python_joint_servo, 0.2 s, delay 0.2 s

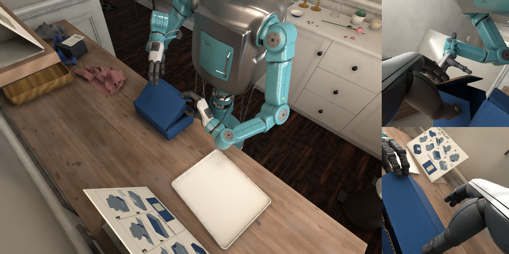R joints 40 18 -28 139 33 -100 23, 427 -63 988, 16 18 -97, 80 55 23, 92, tips 15 -6 124, 21 100 126, 4 100 125. L joints 17 26 -12 96 131 -74 -106, 418 97 932, 21 -92 -34, 26 39 -89, 52, tips 15 -16 124, 21 -81 126, 4 -85 125. Torso joints 268. Base. Camera 836 536 1575, -43 -42 -80, -72 69 3
right.servo_j([0.690, 0.306, -0.493, 2.433, 0.571, -1.746, 0.393])
right.gripper.move(0.092)
right.move_thumb(0.015, -0.006, 0.124)
right.move_index(0.021, 0.100, 0.126)
right.move_middle(0.004, 0.100, 0.125)
left.servo_j([0.297, 0.458, -0.210, 1.668, 2.292, -1.296, -1.843])
left.gripper.move(0.052)
left.move_thumb(0.015, -0.016, 0.124)
left.move_index(0.021, -0.081, 0.126)
left.move_middle(0.004, -0.085, 0.125)
torso.move(0.268)
base.move(0.000, 0.000, 0.000)

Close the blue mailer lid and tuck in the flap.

right.servo_j([0.913, 0.216, -0.751, 2.278, 0.488, -1.988, 0.692])
right.gripper.move(0.096)
right.move_thumb(0.015, -0.010, 0.123)
right.move_index(0.021, 0.104, 0.125)
right.move_middle(0.004, 0.104, 0.125)
left.servo_j([0.298, 0.456, -0.211, 1.666, 2.291, -1.296, -1.843])
left.gripper.move(0.050)
left.move_thumb(0.015, -0.017, 0.125)
left.move_middle(0.004, -0.083, 0.125)
